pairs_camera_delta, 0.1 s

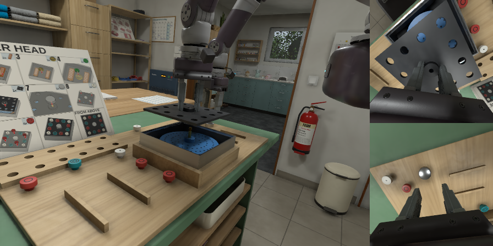R 101 -57 817, -10 96 28, 74 25 -62, 47. L 11 -46 568, -9 96 28, -99 -4 -15, 33. Base. Camera 262, 9 -95 -28

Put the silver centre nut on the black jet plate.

R: position x=+6 y=+10 z=+30 rotation rx=+0.8 ry=-3.9 rz=-1.2 | L: position x=+2 y=+9 z=+8 rotation rx=+0.4 ry=+0.0 rz=-0.2 grip=-13 | base forward=+0 left=+0 turn_left=+0.0
